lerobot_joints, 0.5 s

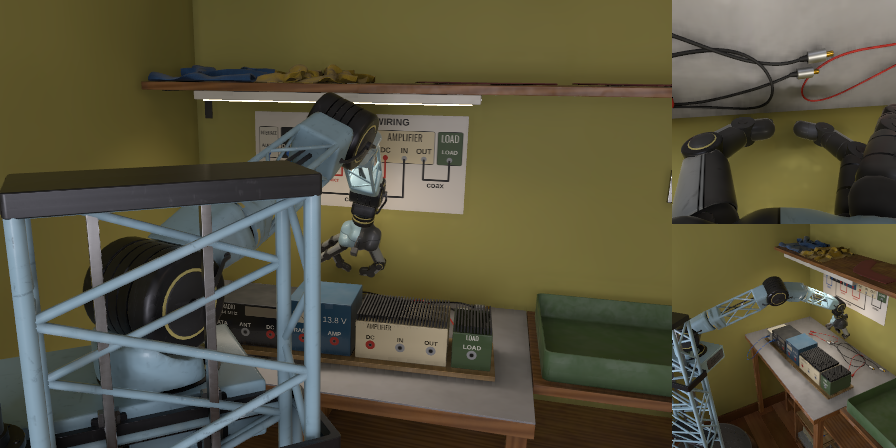R joints 58 65 27 59 -15 42 -90, 772 -647 91, 37 -6 -93, 60 77 18, 22, tips 0 -23 157, 30 125 157, 0 22 160, -30 124 157. Torso joints 538. Base. Camera -719 98 636, 88 -40 -24, -41 -91 1
{"j1.pos": 58.2, "j2.pos": 64.7, "j3.pos": 26.5, "j4.pos": 59.5, "j5.pos": -15.2, "j6.pos": 41.5, "j7.pos": -90.1, "grip.pos": 14, "thumb_x.pos": 0.0, "thumb_y.pos": -23.5, "thumb_z.pos": 157.4, "index_x.pos": 30.3, "index_y.pos": 124.5, "index_z.pos": 157.2, "middle_x.pos": 0.0, "middle_y.pos": 21.9, "middle_z.pos": 160.1, "ring_x.pos": -30.3, "ring_y.pos": 124.3, "ring_z.pos": 156.7, "t1.pos": 538.4, "forward.pos": 0.0, "left.pos": 0.0, "turn_left.pos": 0.0}

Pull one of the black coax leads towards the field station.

{"j1.pos": 57.4, "j2.pos": 68.8, "j3.pos": 25.4, "j4.pos": 57.1, "j5.pos": -16.1, "j6.pos": 38.2, "j7.pos": -90.6, "grip.pos": 15, "thumb_x.pos": 0.0, "thumb_y.pos": -23.4, "thumb_z.pos": 157.5, "index_x.pos": 30.3, "index_y.pos": 124.7, "index_z.pos": 157.1, "middle_x.pos": 0.0, "middle_y.pos": 21.8, "middle_z.pos": 160.2, "ring_x.pos": -30.3, "ring_y.pos": 124.3, "ring_z.pos": 156.6, "t1.pos": 538.5, "forward.pos": -0.1, "left.pos": 0.0, "turn_left.pos": 0.0}
